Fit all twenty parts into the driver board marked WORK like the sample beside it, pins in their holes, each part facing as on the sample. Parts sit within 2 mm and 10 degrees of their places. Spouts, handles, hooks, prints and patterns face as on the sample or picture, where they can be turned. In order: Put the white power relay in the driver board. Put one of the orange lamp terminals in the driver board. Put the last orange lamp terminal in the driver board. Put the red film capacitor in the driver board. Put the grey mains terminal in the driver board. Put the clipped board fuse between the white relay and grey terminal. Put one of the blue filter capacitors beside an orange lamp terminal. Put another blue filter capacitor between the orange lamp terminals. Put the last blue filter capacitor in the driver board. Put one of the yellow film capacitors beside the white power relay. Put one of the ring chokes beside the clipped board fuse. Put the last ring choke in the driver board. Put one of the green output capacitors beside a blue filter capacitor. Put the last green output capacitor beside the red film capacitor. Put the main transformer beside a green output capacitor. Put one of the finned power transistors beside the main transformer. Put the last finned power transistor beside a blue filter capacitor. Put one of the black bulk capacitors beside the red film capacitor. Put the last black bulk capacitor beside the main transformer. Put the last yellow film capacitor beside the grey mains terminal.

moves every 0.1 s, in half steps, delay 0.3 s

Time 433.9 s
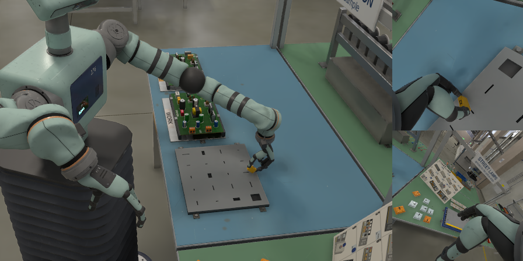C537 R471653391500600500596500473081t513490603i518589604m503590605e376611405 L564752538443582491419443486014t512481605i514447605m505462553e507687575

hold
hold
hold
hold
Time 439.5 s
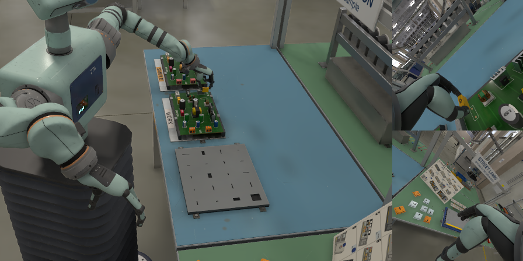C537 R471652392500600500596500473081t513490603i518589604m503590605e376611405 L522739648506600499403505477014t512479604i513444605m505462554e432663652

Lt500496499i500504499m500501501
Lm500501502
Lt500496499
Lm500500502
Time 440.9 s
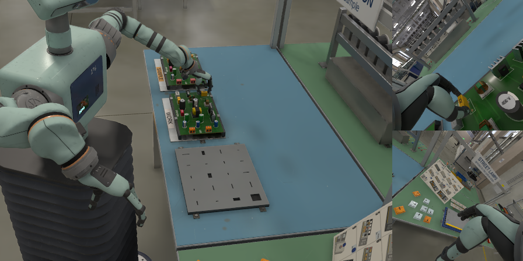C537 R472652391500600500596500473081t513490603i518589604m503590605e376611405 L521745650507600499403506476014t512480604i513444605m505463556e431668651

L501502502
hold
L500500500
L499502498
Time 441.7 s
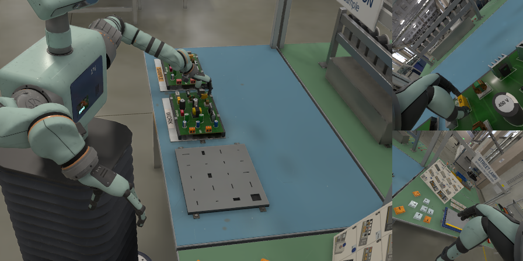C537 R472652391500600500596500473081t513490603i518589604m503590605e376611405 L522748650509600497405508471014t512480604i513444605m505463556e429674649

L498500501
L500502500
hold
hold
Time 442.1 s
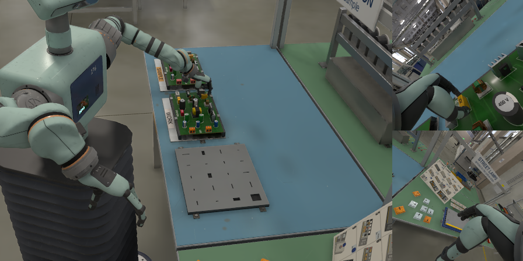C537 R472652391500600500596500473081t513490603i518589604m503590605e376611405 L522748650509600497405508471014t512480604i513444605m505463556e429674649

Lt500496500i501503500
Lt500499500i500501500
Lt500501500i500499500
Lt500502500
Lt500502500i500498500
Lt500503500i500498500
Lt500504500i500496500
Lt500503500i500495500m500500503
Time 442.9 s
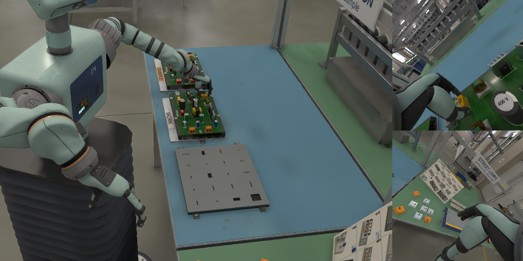C537 R472652391500600500596500473081t513490603i518589604m503590605e376611405 L522748650509600497405508471016t512481604i513442605m505463556e429675649

Lm500500504
Lt501501500m500500504
L499494498m500500503
L499480498
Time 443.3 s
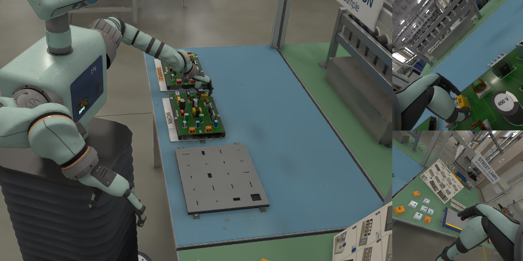C537 R472652391500600500596500473081t513490603i518589604m503590605e376611405 L522748650509600497405508471021t512484604i513439605m505463557e429675649

L500462500
L500438500m500500501
L498418501
L500396500
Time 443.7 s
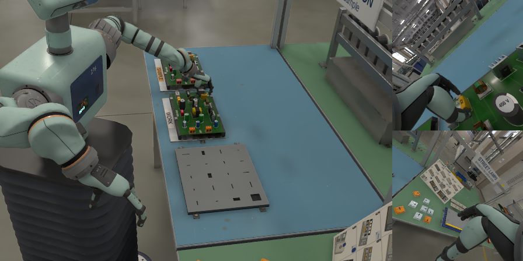C537 R472652392500600500596500473081t513490603i518589604m503590605e376611405 L522746650509600497405508470023t513485604i513436605m505463561e429674649

Re500502500 L501384494501504502500e482438506
Re500502500 L500396483504526505500e478466501
L497418472503550508500e486490498
L496450458504568509500e496530498
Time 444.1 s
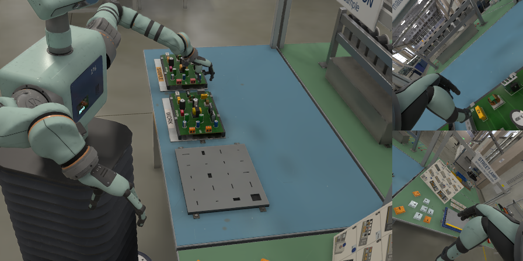C537 R472652392500600500596500473081t513490603i518589604m503590605e376611405 L522727650509600497405508471023t513485604i513436605m505463562e427660652

L498476447506574508500e508548497
L498492451504560505500e516534498
L498496464502540503500
L497498480501520502500
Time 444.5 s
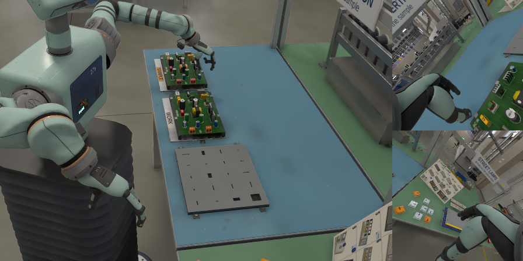C537 R471653391500600500596500473081t513490603i518589604m503590605e376611404 L521712642502600499401503510023t513485604i513436605m505463562e424658652

hold
hold
hold
L500498500
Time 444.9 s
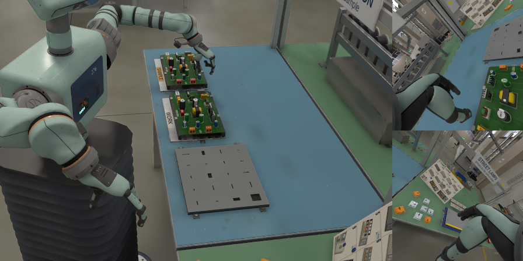C537 R472652391500600500596500473081t513490603i518589604m503590605e376611405 L520712636500600500406500535023t513485604i513436605m505463562e427662652

hold
hold
hold
hold
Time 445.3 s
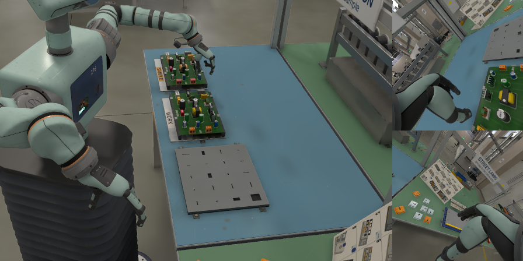C537 R472652391500600500596500473081t513490603i518589604m503590605e376611405 L520712636500600500406500535023t513485604i513436605m505463562e427662652

hold
hold
hold
hold
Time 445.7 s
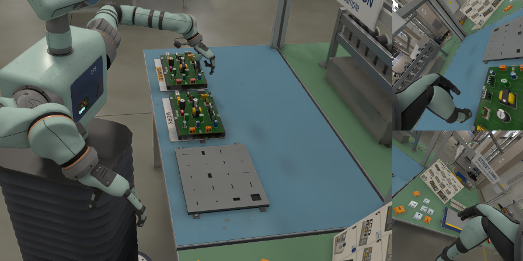C537 R472652391500600500596500473081t513490603i518589604m503590605e376611405 L520712636500600500406500535023t513485604i513436605m505463562e427662651

done
